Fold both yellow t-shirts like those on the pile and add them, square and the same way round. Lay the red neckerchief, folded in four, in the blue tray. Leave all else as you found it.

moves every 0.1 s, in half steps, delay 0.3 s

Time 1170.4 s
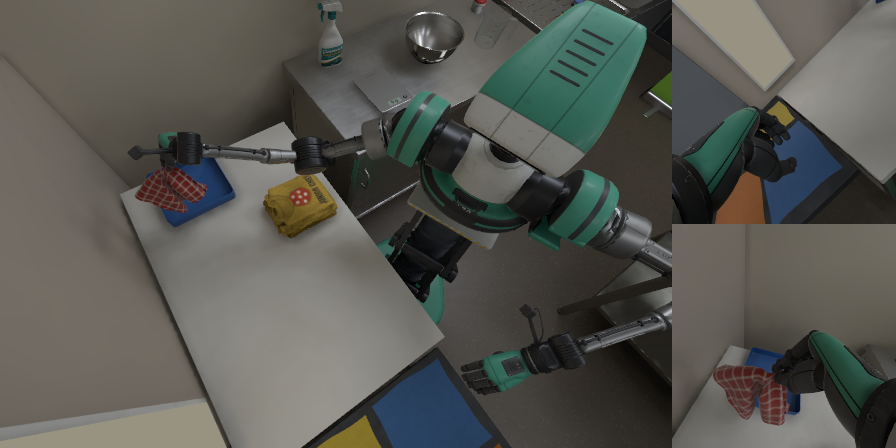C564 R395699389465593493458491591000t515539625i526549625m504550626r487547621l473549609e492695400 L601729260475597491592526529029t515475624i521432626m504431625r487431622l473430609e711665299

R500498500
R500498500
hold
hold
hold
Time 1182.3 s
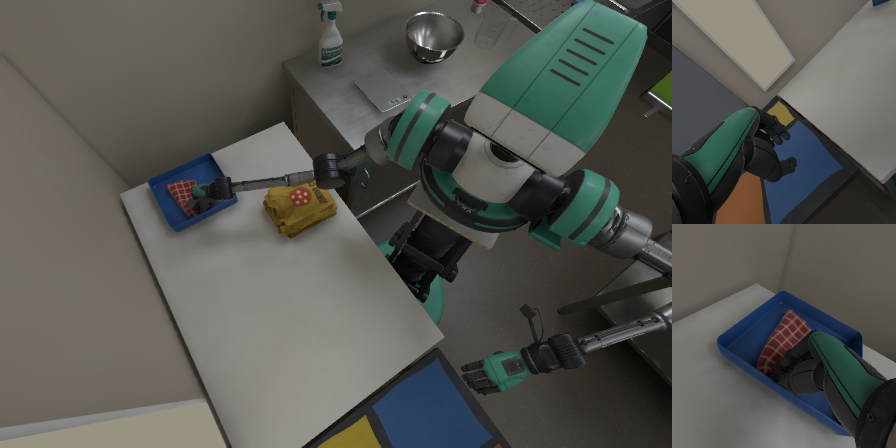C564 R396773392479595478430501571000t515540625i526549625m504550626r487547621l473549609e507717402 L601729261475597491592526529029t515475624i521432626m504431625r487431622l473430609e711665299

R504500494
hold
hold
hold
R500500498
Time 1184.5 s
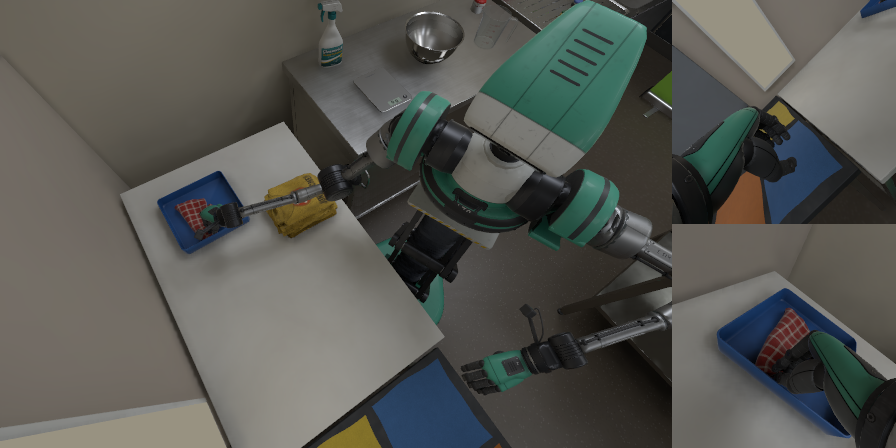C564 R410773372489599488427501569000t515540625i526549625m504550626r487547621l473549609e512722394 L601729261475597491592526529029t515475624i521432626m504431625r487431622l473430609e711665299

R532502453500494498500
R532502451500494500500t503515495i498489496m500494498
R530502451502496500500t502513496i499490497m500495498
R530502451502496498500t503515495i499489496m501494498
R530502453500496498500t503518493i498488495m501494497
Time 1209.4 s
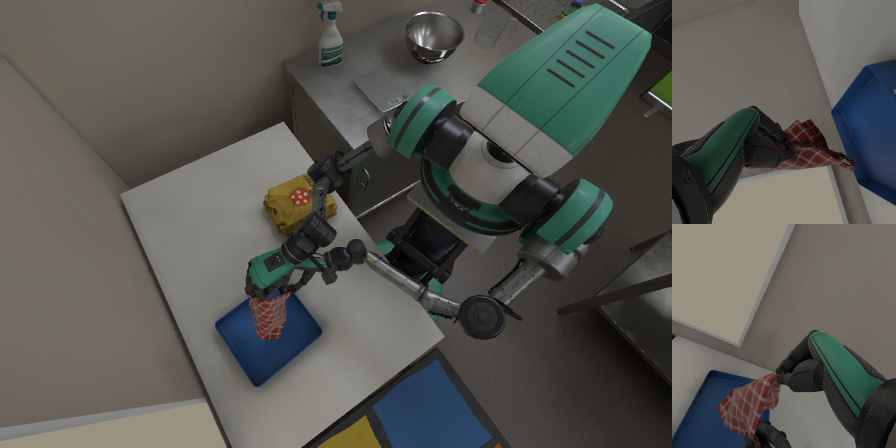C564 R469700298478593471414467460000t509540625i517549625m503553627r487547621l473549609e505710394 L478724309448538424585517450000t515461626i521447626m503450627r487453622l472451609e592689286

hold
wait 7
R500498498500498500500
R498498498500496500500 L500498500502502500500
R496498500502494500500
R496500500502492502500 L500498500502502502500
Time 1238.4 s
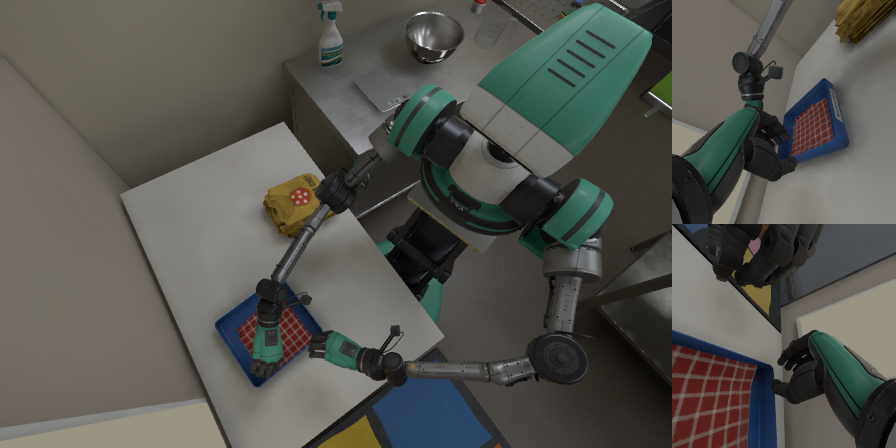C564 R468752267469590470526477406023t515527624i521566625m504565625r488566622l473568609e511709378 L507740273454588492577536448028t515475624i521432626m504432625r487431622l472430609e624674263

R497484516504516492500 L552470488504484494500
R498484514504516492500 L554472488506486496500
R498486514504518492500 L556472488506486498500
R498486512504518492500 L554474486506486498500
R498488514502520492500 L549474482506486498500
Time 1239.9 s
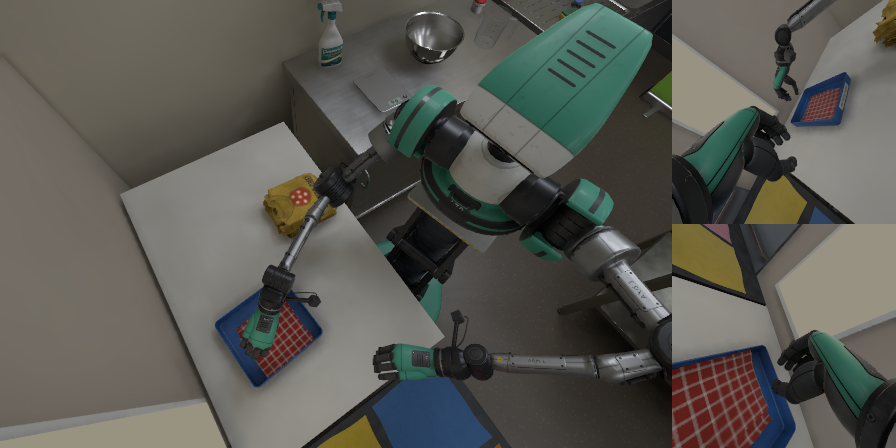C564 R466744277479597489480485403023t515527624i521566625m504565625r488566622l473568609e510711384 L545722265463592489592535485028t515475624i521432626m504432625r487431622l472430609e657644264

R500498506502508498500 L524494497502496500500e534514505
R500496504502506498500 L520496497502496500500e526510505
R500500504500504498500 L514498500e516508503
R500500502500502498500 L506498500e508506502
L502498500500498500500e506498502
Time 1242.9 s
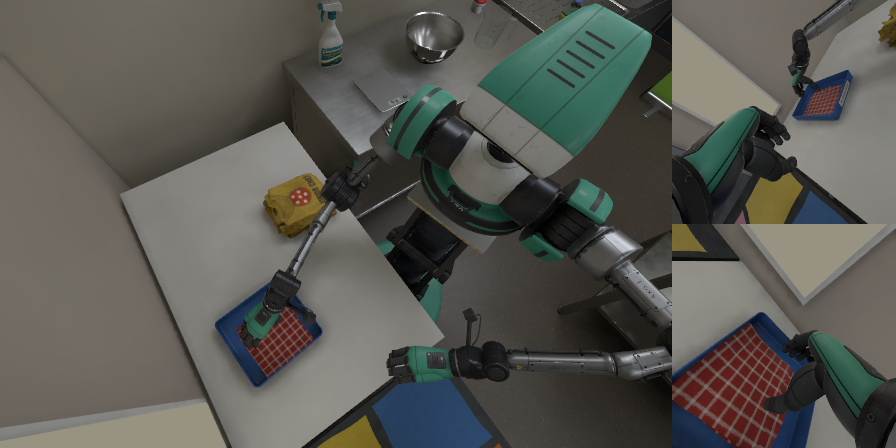C564 R465760288497600501434499425079t515500625i521594626m504594626r487594622l472595607e516717383 L552721264464593489593535490028t515475624i521432626m504432625r487431622l472430609e667647266

R498530512498512496500
R498526512500510496500
R498520508500508498500
R500516506500508498500
R500512504
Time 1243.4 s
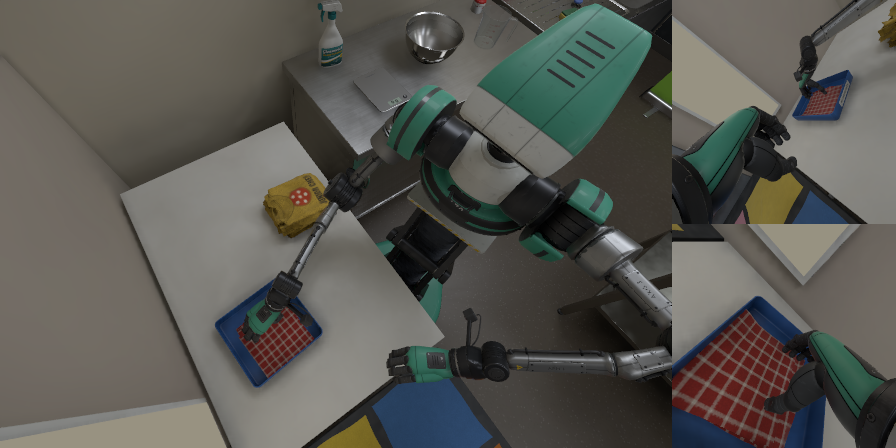C564 R465768291501600501425501433079t515500625i521594626m504594626r487594622l472595607e518719384 L552721264464593489593535490028t515475624i521432626m504432625r487431622l472430609e667647266

R498506504
R500502502500502500500
hold
hold
hold
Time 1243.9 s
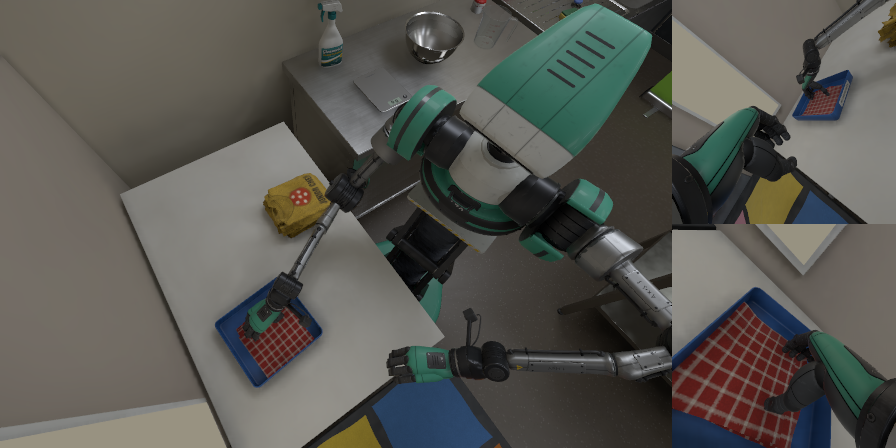C564 R465771292502600501423502436079t515500625i521594626m504594626r487594622l472595607e519720384 L552721264464593489593535490028t515475624i521432626m504432625r487431622l472430609e667647266

hold
R500500500
R500504500
R500506500
R500506500
R500506500
R500504502
R500502502
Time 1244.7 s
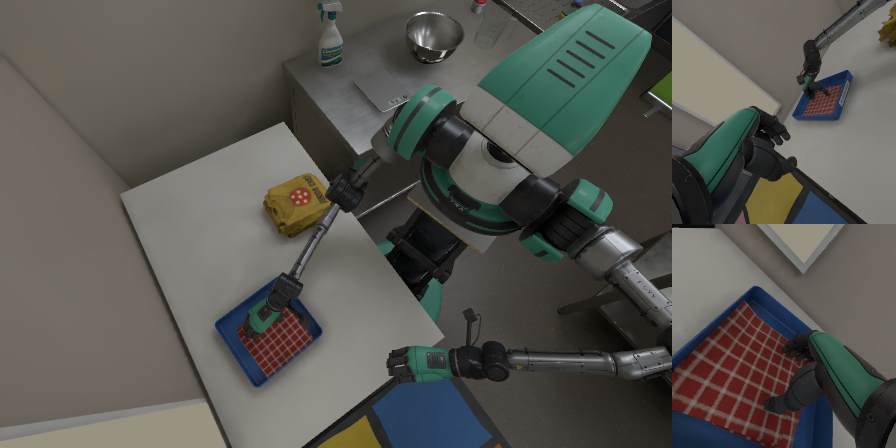C564 R465772292502600501423502437079t515500625i521594626m504594626r487594622l472595607e519720384 L552721264464593489593535490028t515475624i521432626m504432625r487431622l472430609e667647266

R500502500
R500502500
R500502500
R500502500
R500502500
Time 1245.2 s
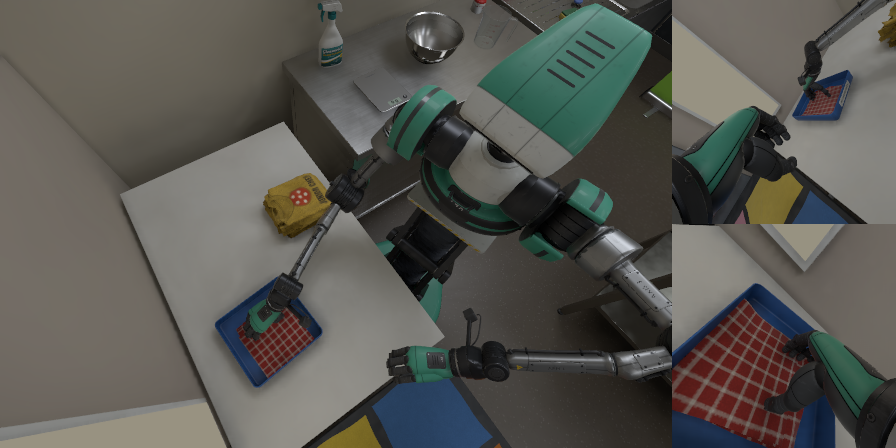C564 R465773292502600501423502437079t515500625i521594626m504594626r487594622l472595607e519720384 L552721264464593489593535490028t515475624i521432626m504432625r487431622l472430609e667647266

R500502500
R500502500
R500502500
R500502500
R500502500
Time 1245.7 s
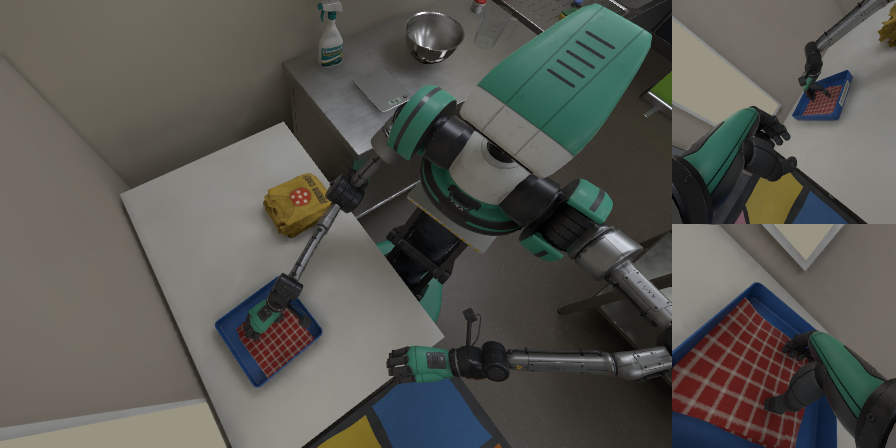C564 R465774292502600501423502437079t515500625i521594626m504594626r487594622l472595607e519720384 L552721264464593489593535490028t515475624i521432626m504432625r487431622l472430609e667647266

R500502500
R500502500
R500502500
R502502500
R502502500
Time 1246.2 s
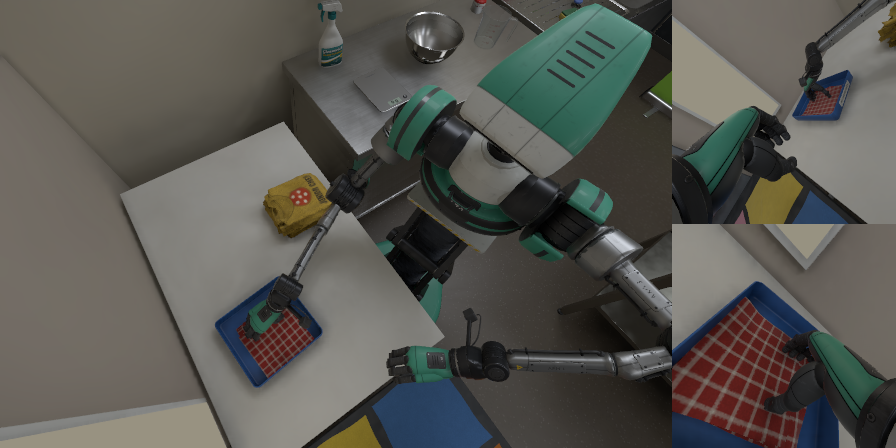C564 R465774292502600501423502437079t515500625i521594626m504594626r487594622l472595607e519720384 L552721264464593489593535490028t515475624i521432626m504432625r487431622l472430609e667647266

R500500500
hold
R500500502
Rm501500500
hold
R500500500
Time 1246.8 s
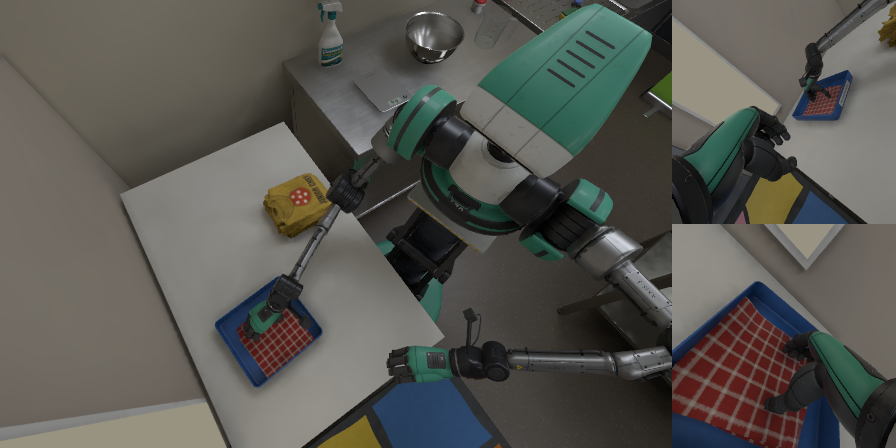C564 R465775292501600501423502437079t515500625i521594626m504594625r487594622l472595607e519720384 L552721264464593489593535490028t515475624i521432626m504432625r487431622l472430609e667647266

hold
R500500500
R498500502
R496500504
R496500506
R496500506m499500500
R496500506
R496500506
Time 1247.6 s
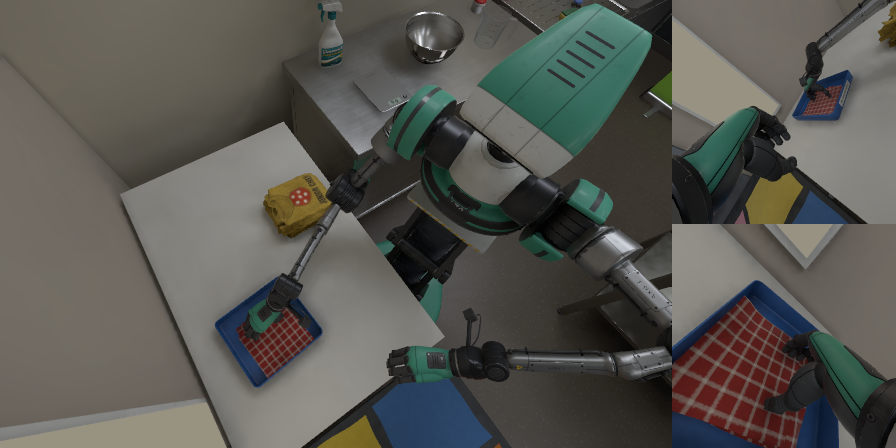C564 R464775292501600501423502437079t515500625i521594626m505594625r487594622l472595607e519720384 L552721264464593489593535490028t515475624i521432626m504432625r487431622l472430609e667647266

R496500506
R496500504
R496500504
R496500504
hold
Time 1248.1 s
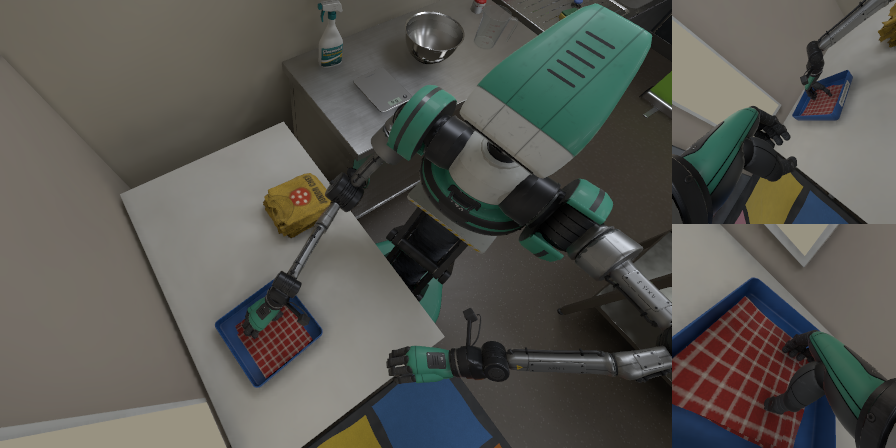C564 R463775294501600501423502437079t515500625i521594626m504594625r487594622l472595607e519720385 L552721264464593489593535490028t515475624i521432626m504432625r487431622l472430609e667647266

hold
R500498500
R500496500
hold
hold
R498498502
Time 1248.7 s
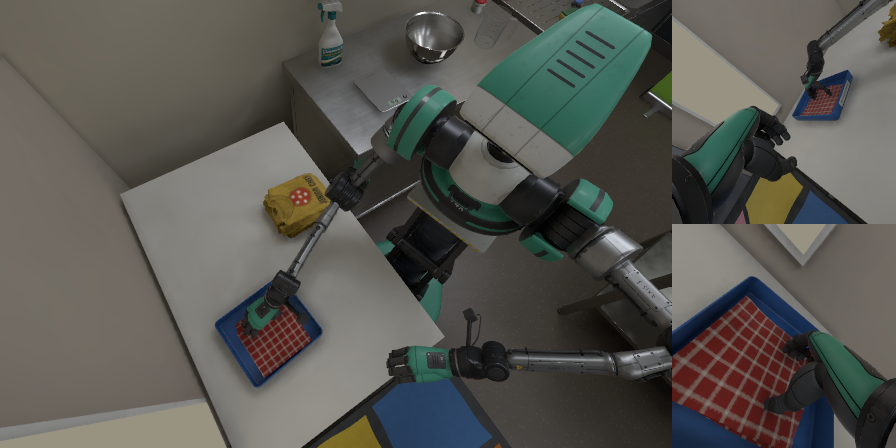C564 R463775294502600501423502437079t515500625i521594626m504594625r487594622l472595607e519720386 L552721264464593489593535490028t515475624i521432626m504432625r487431622l472430609e667647266

R498498504
R496500506
R496500504
R496500504
R498498504
hold
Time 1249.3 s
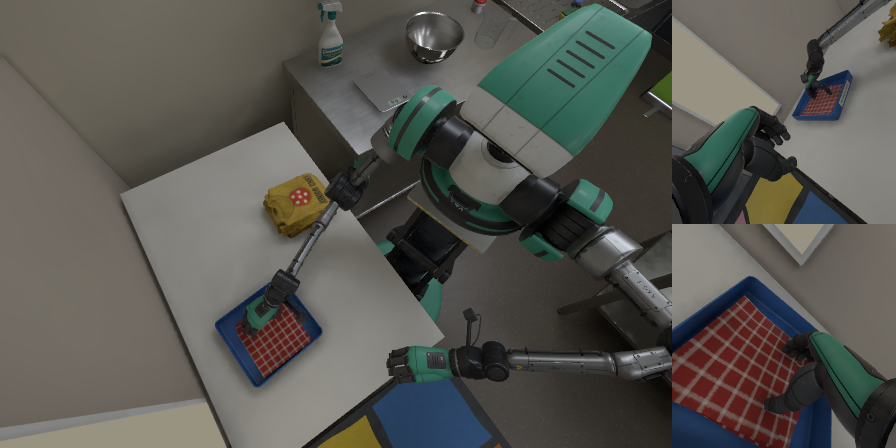C564 R462774295502600501423502437079t515500625i521594626m504594625r487594622l472595607e518720386 L552721264464593489593535490028t515475624i521432626m504432625r487431622l472430609e667647266

R500500502
hold
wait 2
R500502500500500498500
hold
R498500502
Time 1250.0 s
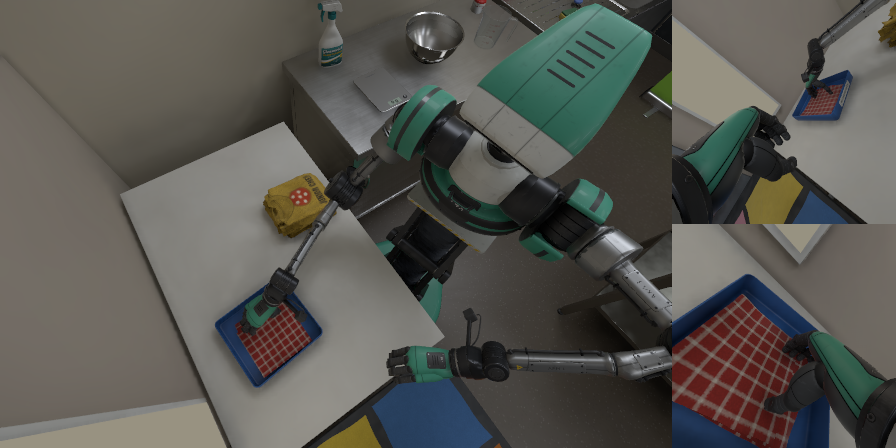C564 R462774296502600501423502437079t515500625i521594626m504594625r487594622l472595607e518720387 L552721264464593489593535490028t515475624i521432626m504432625r487431622l472430609e667647266

hold
R496500504
R496500504
R496500506502500500500
R496500506m501500500
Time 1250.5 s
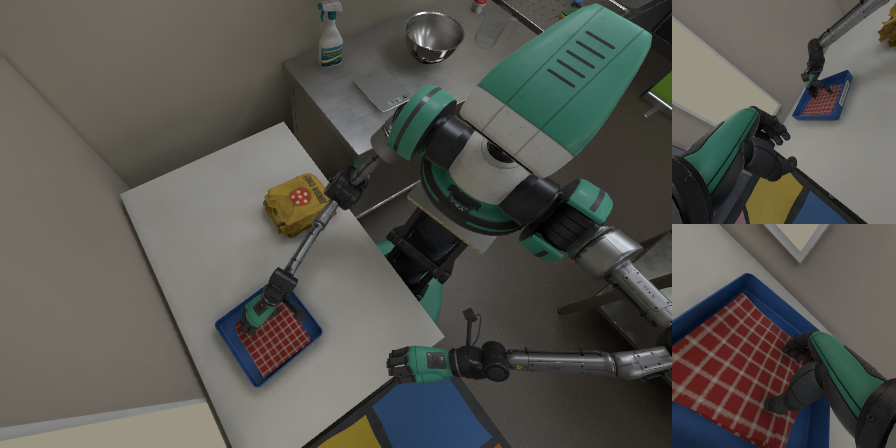C564 R461775296502600501423502437079t515500625i521594626m504594625r487594622l472595607e518720387 L552721264464593489593535490028t515475624i521432626m504432625r487431622l472430609e667647266

R496498504
hold
hold
Rm499500500
R500500502
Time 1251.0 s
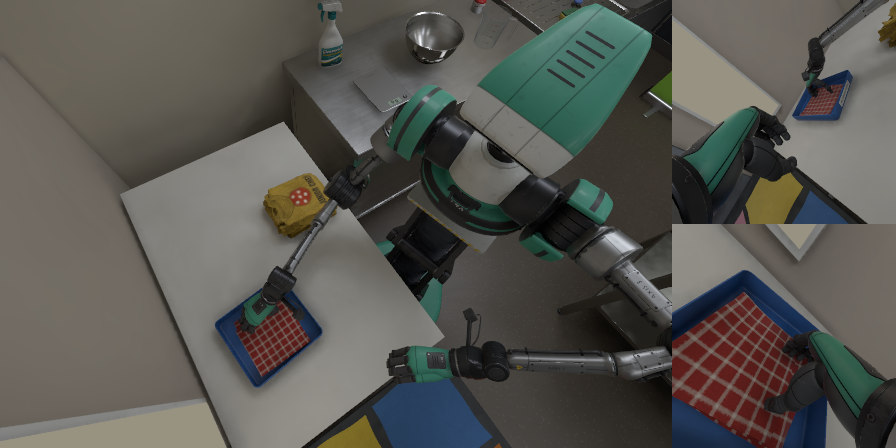C564 R460774297502600502423503437079t515500625i521594626m504594625r487594622l472595607e518720387 L552721264464593489593535490028t515475624i521432626m504432625r487431622l472430609e667647266

Rt500497500i500503500m499503500r500504500l500503498
R500498500t500491500i500506501m500509500r500509500l500508496
R500492500t500489499i500511499m500514500r500509500l500507497
R500486500r500507500l500507497
R500480500m500504500r500505500l499505497
R500474500m500499500
R502468498500498500500r500501500
R506466492500496502500
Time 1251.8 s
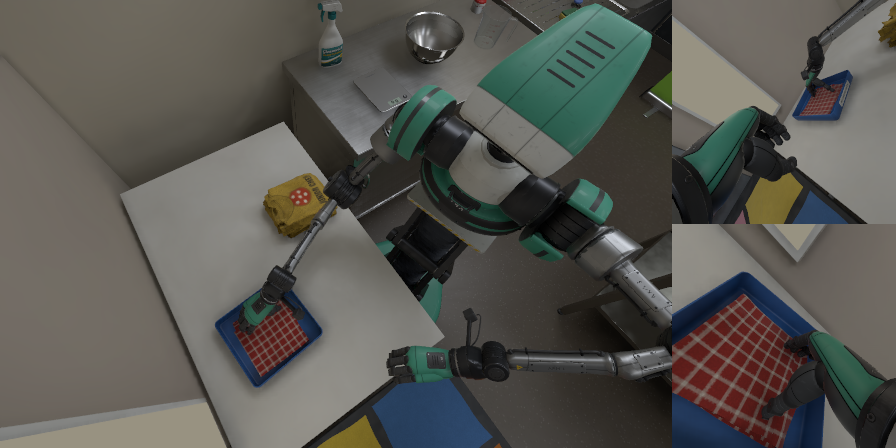C564 R460773297502600502423503437096t515489623i521604625m504608625r487605622l473602604e517720388 L552721264464593489593535490028t515475624i521432626m504432625r487431622l472430609e667647266

R512466486502496502500
R519466479502496502500
R525468473502494504500
R529474471504494504500
R529478469
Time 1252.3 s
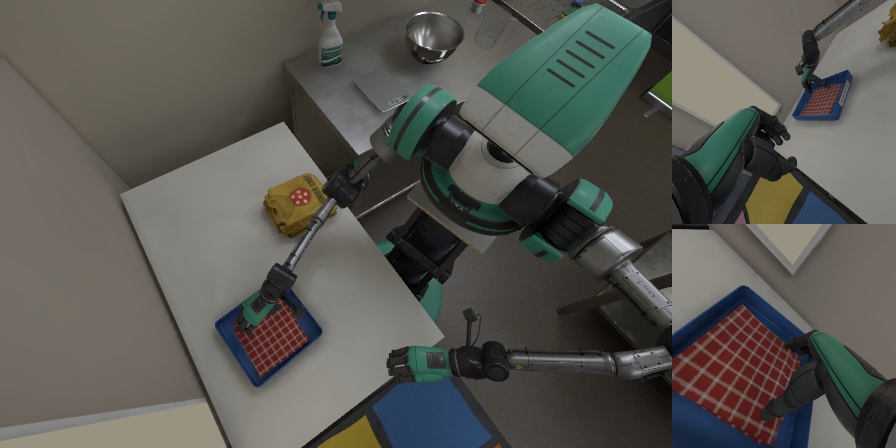C564 R462764295501600502424503435096t515488623i521604625m504606625r487607622l472602603e516719386 L552721264464593489593535490028t515475624i521432626m504432625r487431622l472430609e667647266

R527486469502496502500
R525494471502494504500
R525498471502494504500
R527496469502494502500
R529498469502494502500e497486480
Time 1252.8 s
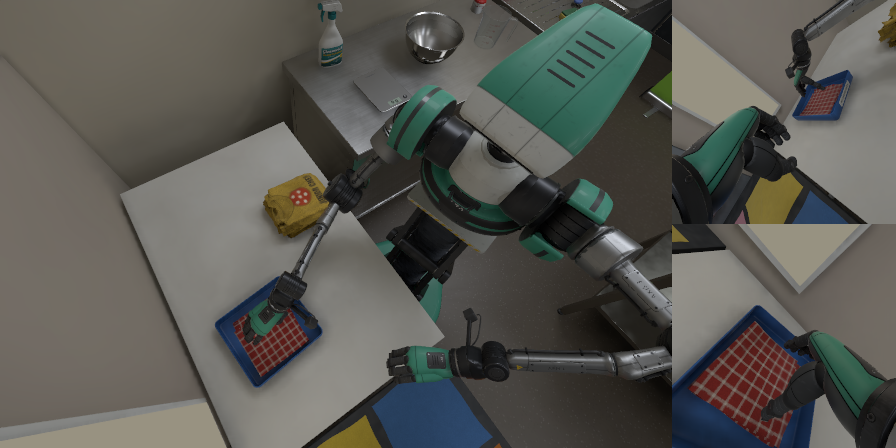C564 R469759288498600505427502432096t515488623i521604625m504606625r487607622l472602603e518717381 L552721264464593489593535490028t515475624i521432626m504432625r487431622l472430609e667647266

R529500467504494502500e491482482
R527500469504496504500e497484478
R529500467502496502500
R529498467502494502500
R529498467502494502500
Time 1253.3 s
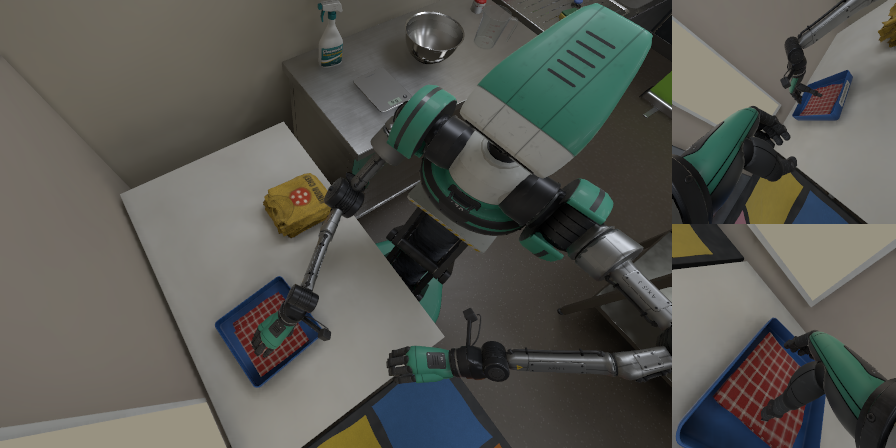C564 R475758280495600507431502428096t515488623i521604625m504606625r487607622l472602603e518715377 L552721264464593489593535490028t515475624i521432626m504432625r487431622l472430609e667647266

R527498469502494504500
R529500469502494504500
R529502469502494502500
R527504471502496502500
R529512471502496504500
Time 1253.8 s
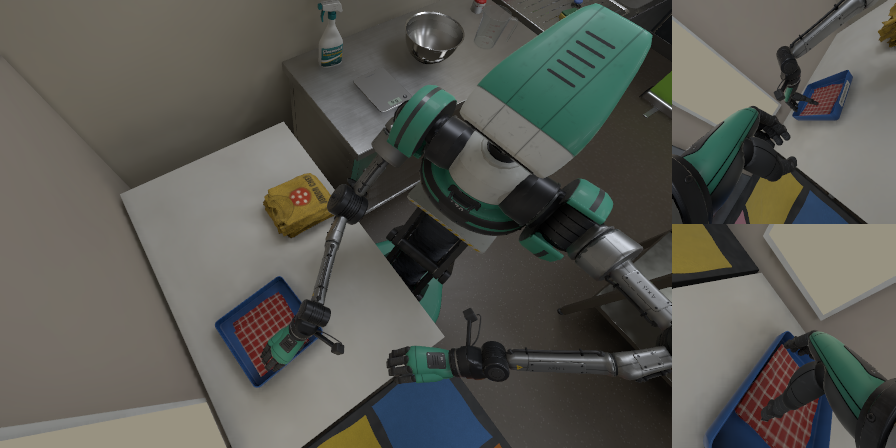C564 R484758271492599509435502424096t515488623i521604625m504606625r487607622l472602603e522712368 L552721264464593489593535490028t515475624i521432626m504432625r487431622l472430609e667647266

R531520473502496504500
R523526477502496504500
R516530485502496502500
R508532494
R502530500
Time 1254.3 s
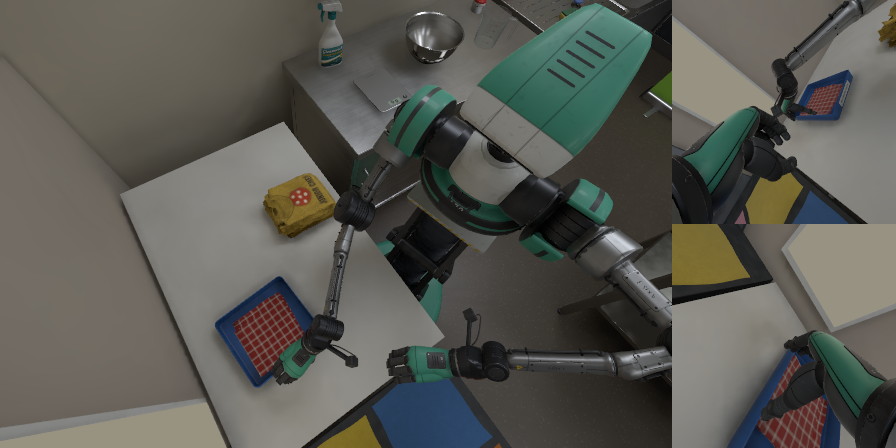C564 R491761264489599511438502422096t515488623i521604625m504606625r487607622l472602603e527709362 L552721264464593489593535490028t515475624i521432626m504432625r487431622l472430609e667647266

R500528502
R500524504e494500504
R498518504e490498504
R498510502e492498502
Re496498502
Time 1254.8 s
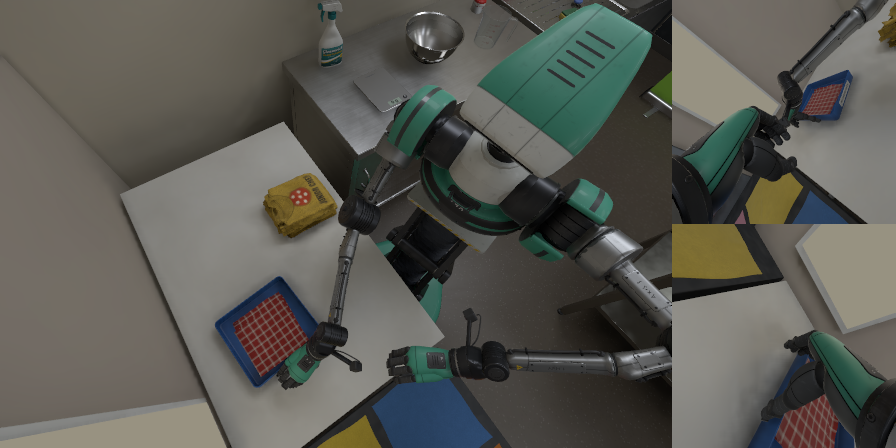C564 R493769263488599512439502421096t515488623i521604625m504606625r487607622l472602603e529709360 L552721264464593489593535490028t515475624i521432626m504432625r487431622l472430609e667647266

hold
hold
hold
R498500502
R496500502
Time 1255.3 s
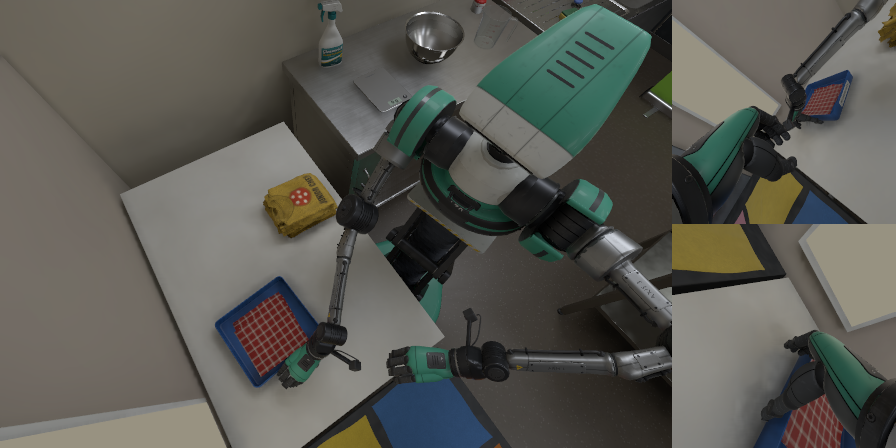C564 R493771263488599512439502421096t515488623i521604625m504606625r487607622l472602603e527709360 L552721264464593489593535490028t515475624i521432626m504432625r487431622l472430609e667647266

R496500504
R494498508
R492500510
R490500512
R487500516
R485500519
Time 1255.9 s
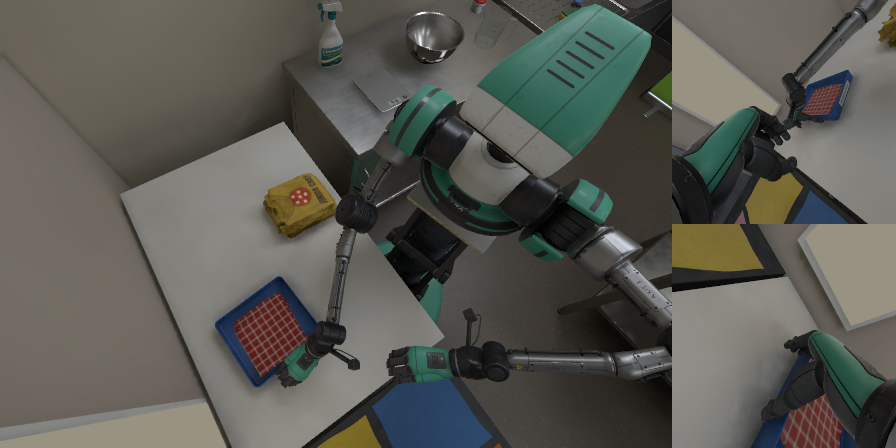C564 R492771264488599512439502421096t515488623i521604625m504606625r487607622l472602603e526709361 L552721264464593489593535490028t515475624i521432626m504432625r487431622l472430609e667647266

R485500521
R483500525500502500500
R479500527
R477500531500502500500
R477498533500502500500
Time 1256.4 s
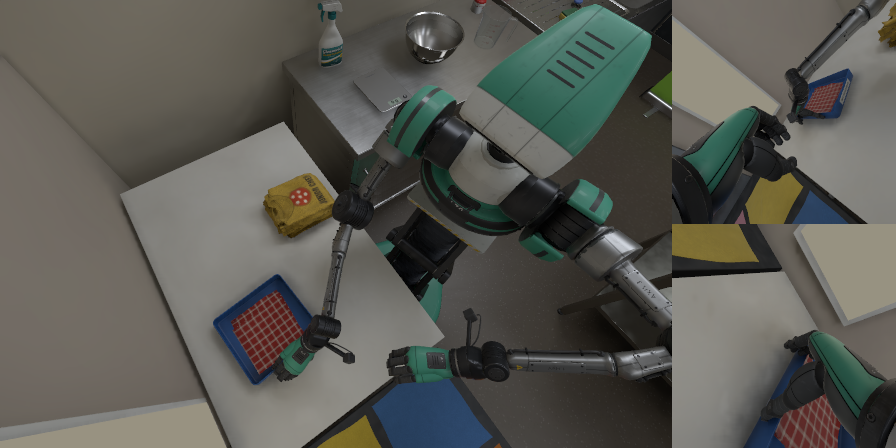C564 R488771269488599512439502421096t516488623i521604625m504606625r487607622l472602603e523712367 L552721264464593489593535490028t515475624i521432626m504432625r487431622l472430609e667647266

R475498535500504500500
R473500537
R471500537500504500500
R471500539r500499499
R473500539
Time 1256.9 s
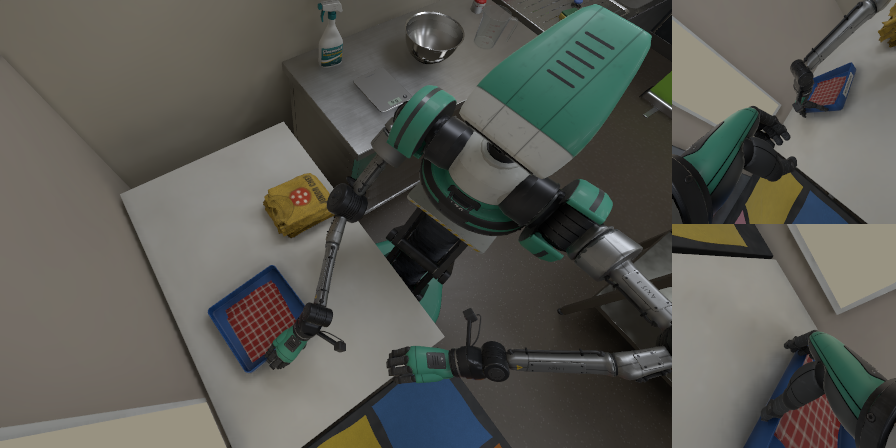C564 R481771277488599511437501423096t515488623i521604625m504606625r488607622l472602603e519715375 L552721264464593489593535490028t515475624i521432626m504432625r487431622l472430609e667647266

R473500539500502500500
R471500537500504500500
R469498537500504500500r500500501
R471498539500504500500
R473500539
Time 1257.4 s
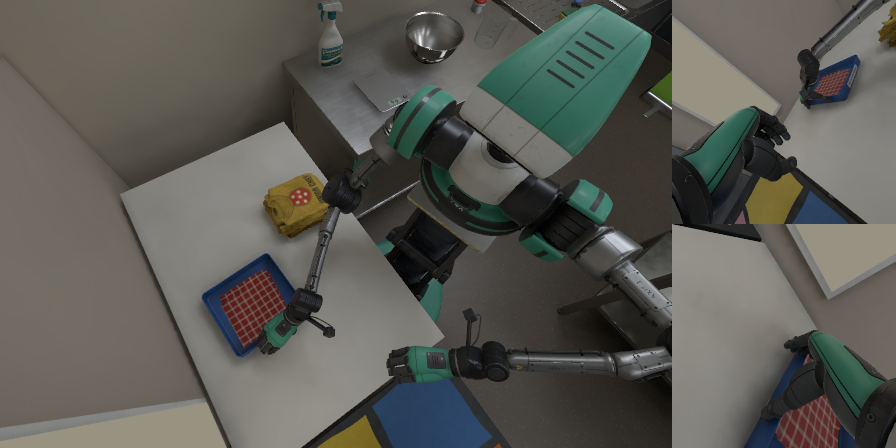C564 R474772287488599512435501424096t515488623i521604625m504606625r488606621l472602603e516717383 L552721264464593489593535490028t515475624i521432626m504432625r487431622l472430609e667647266

R471500539502502500500r499500500
R471500539502504500500l500502499e485494529
R473500537
R473498537500502500500
R473498539500502500500
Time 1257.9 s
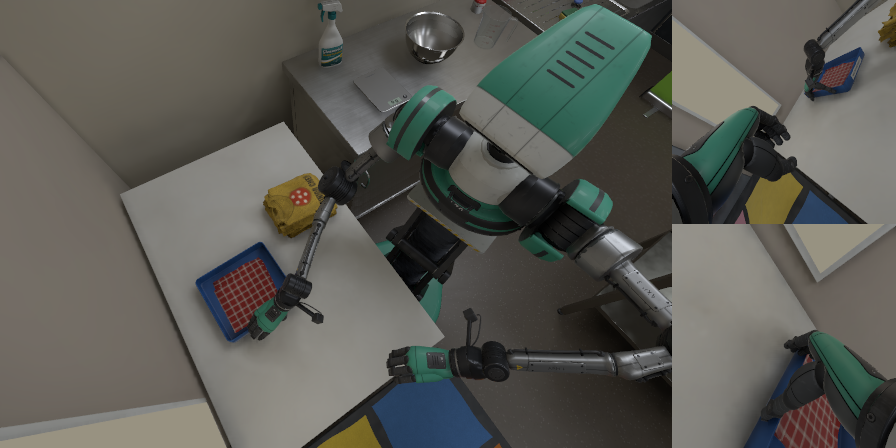C564 R466771297489599512433502426096t515488623i521604625m504606625r488607622l472602603e512717391 L552721264464593489593535490028t515475624i521432626m504432625r487431622l472430609e667647266

R471500539
R473500539
R475500539
R475498537
R477498535
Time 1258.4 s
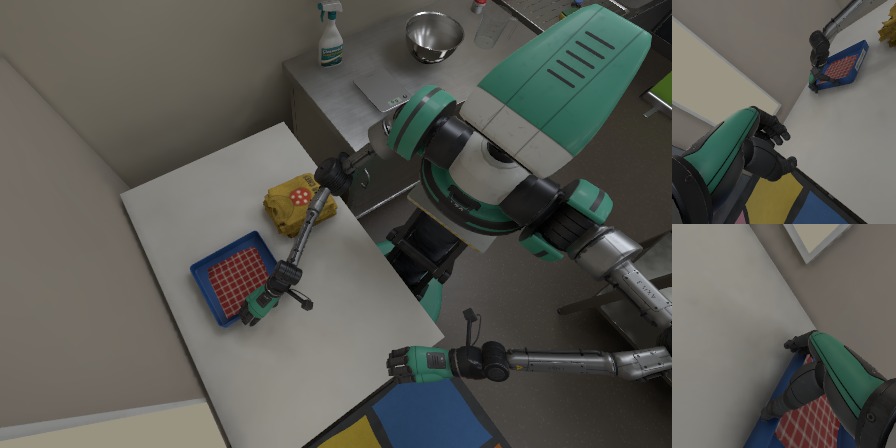C564 R458772306489599513431501427096t515488623i521604625m504606625r487607621l472604602e510716399 L552721264464593489593535490028t515475624i521432626m504432625r487431622l472430609e667647266

R479500533
R483500529
R483500527
R485500525
R487498522
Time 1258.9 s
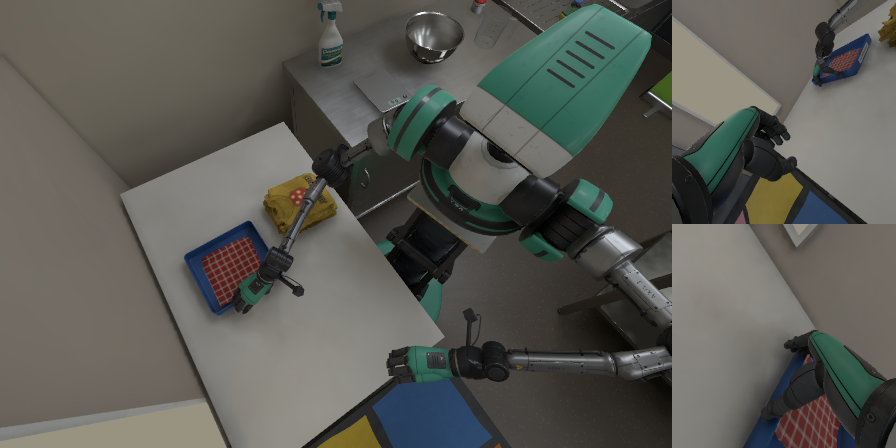C564 R452772316489599513431501427096t515488623i521604625m504606625r487607621l472604602e508715406 L552721264464593489593535490028t515475624i521432626m504432625r487431622l472430609e667647266

R491498518r501500500
R490500514
R492500512
R494500510r499500500
R496500506
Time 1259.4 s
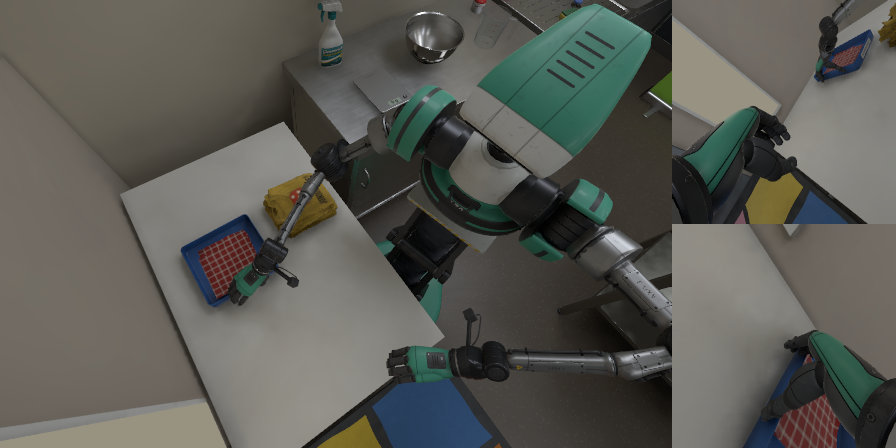C564 R449771321489599513431501427096t516488623i521604625m504606625r488607621l472604602e507714410 L552721264464593489593535490028t515475624i521432626m504432625r487431622l472430609e667647266

R496500504
hold
hold
hold
R500500502r500499500
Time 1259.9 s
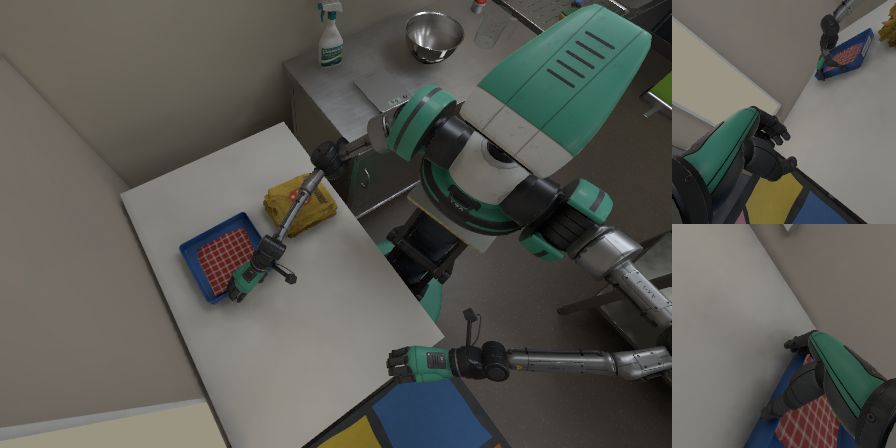C564 R447772323489599512431501427096t516488623i521604625m504606625r488607621l472604602e507714411 L552721264464593489593535490028t515475624i521432626m504432625r487431622l472430609e667647266

R498500504
R496498508
R494498510
R492500514
R491500516r499500501
R487498520
R485498523
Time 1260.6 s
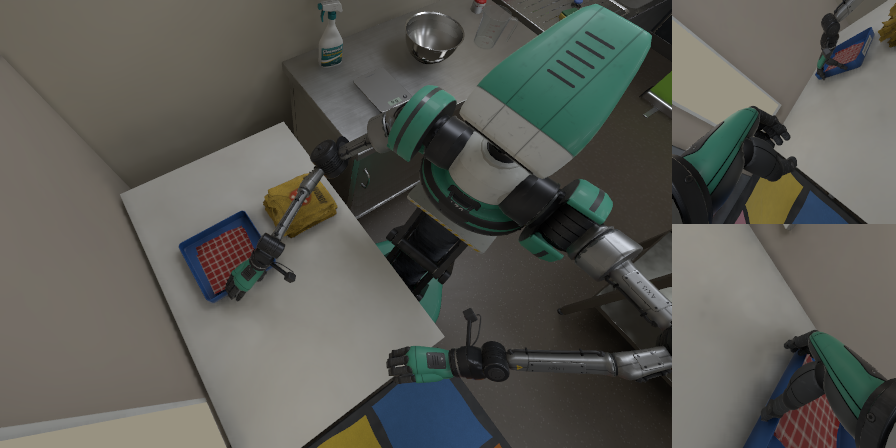C564 R446772324489599513431501427096t515488623i521604625m504606625r488607621l472604602e507714412 L552721264464593489593535490028t515475624i521432626m504432625r487431622l472430609e667647266

R483500529
R481500533
R479500535
R477498537r500500499
R475498541
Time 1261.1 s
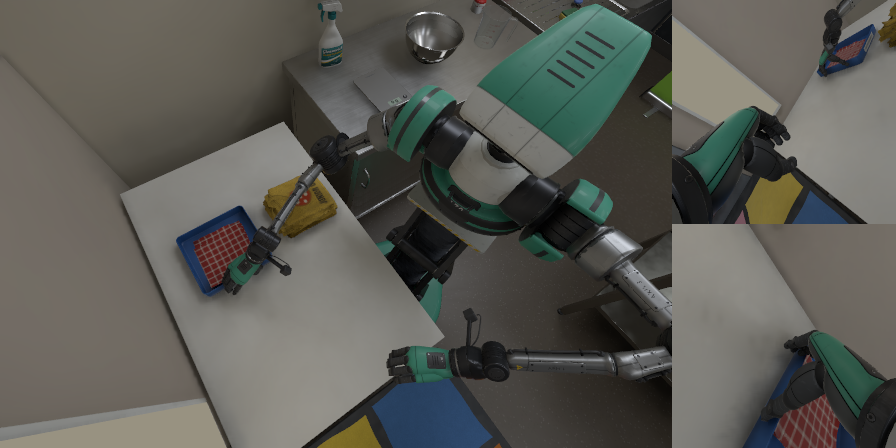C564 R442772331489599512431501428096t515488623i521604625m504606625r487607622l472604602e506712416 L552721264464593489593535490028t515475624i521432626m504432625r487431622l472430609e667647266

R472498547500502500500
R470498547
R470498549
R470500549
R470500549
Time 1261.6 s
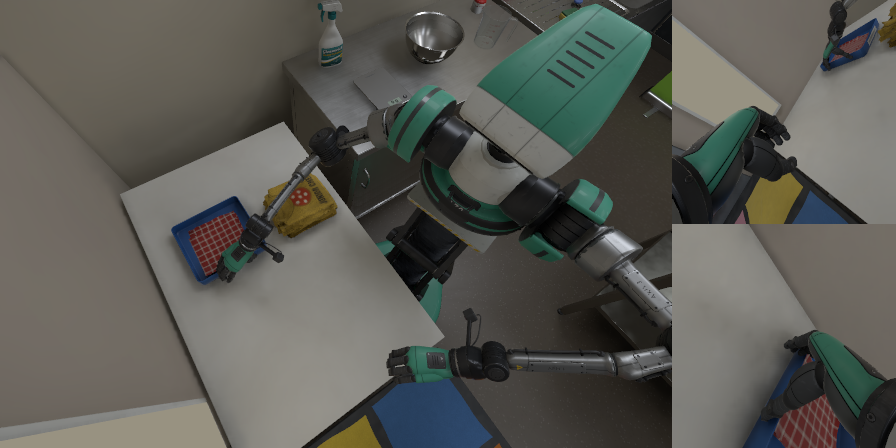C564 R435771342489599512430501428096t516488623i521604625m504606625r487607621l472604602e505709423 L552721264464593489593535490028t515475624i521432626m504432625r487431622l472430609e667647266

R470498549
R470498549
R470500551
R470500549
R468498549
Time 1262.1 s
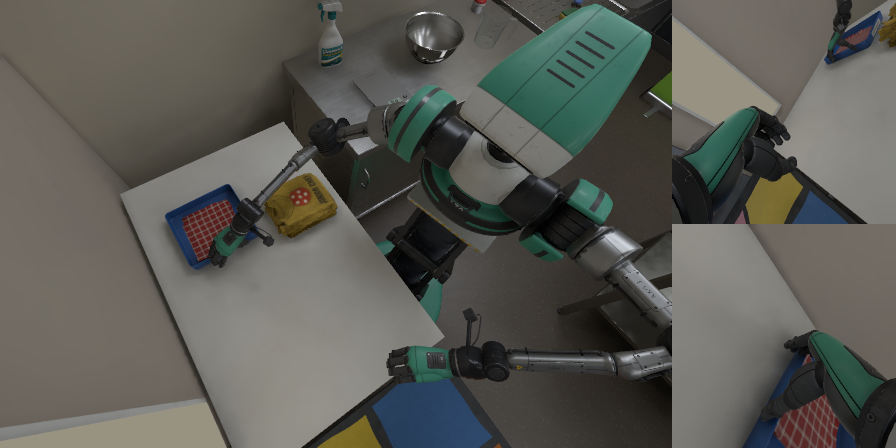C564 R427771354489599512430501428096t515488623i521604625m504606625r487607621l472604602e504706428 L552721264464593489593535490028t515475624i521432626m504432625r487431622l472430609e667647266

R470498549
R470498549
R470500547r500500501
R470500547
R470498547
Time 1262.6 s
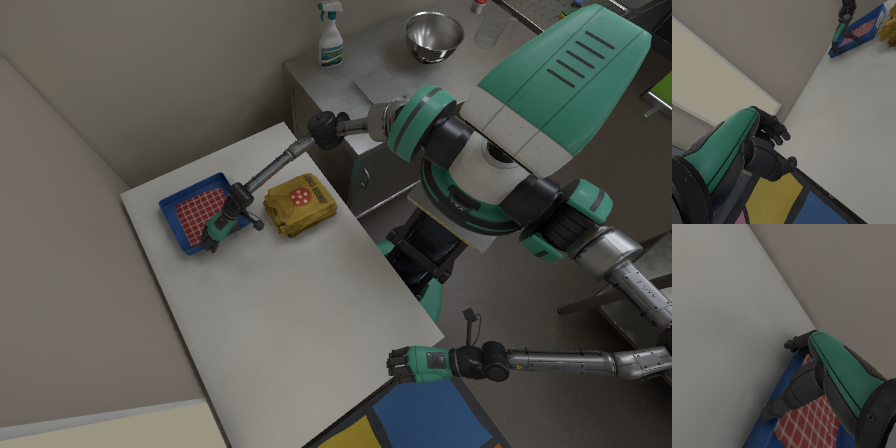C564 R419772367489599512430501428096t516488623i521604625m504606625r487607621l472604602e503703432 L552721264464593489593535490028t515475624i521432626m504432625r487431622l472430609e667647266

R471498543r500499500
R475498539
R477500535
R479500533
R481500529
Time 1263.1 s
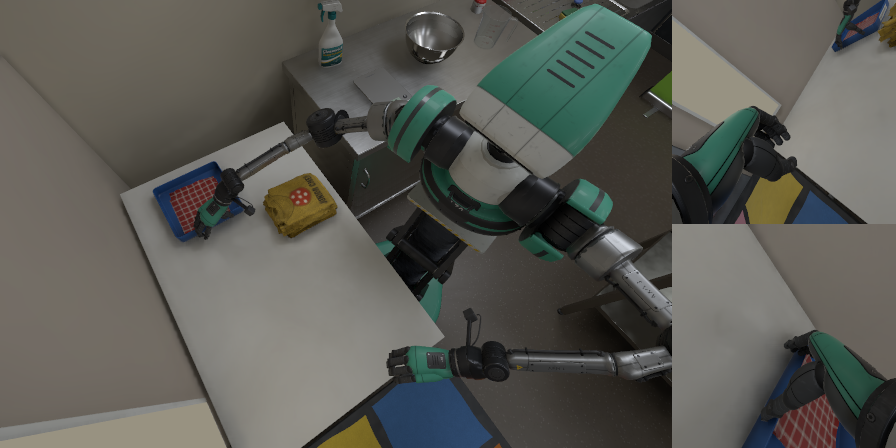C564 R411772379489599512430501428096t516488623i521604625m504606625r488607622l472604602e502701431 L552721264464593489593535490028t515475624i521432626m504432625r487431622l472430609e667647266

R485500527
R487498522
R489498518
R490500514
R492500512
